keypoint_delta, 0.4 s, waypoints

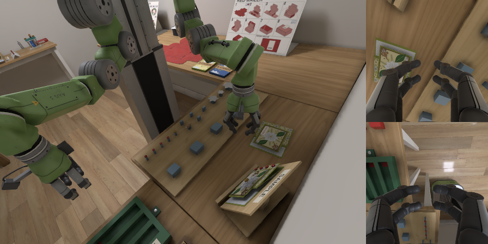R -368 401 242, 2 100 3, -71 0 70, 22, tips 18 -19 131, 18 19 130, -18 19 131, -18 -19 130. L 123 459 433, 1 100 -1, -94 1 34, 25, tips 18 21 146, 18 -21 146, -18 -21 146, -18 21 146. Base. Camera 1312, -12 67 73, 98 18 0

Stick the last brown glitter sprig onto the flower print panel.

R501500500496501503502501496t500499500i500500500m500500499r500500500 L365495559505500523498501491t500499500i500500500m500499500r500500500 B500500500
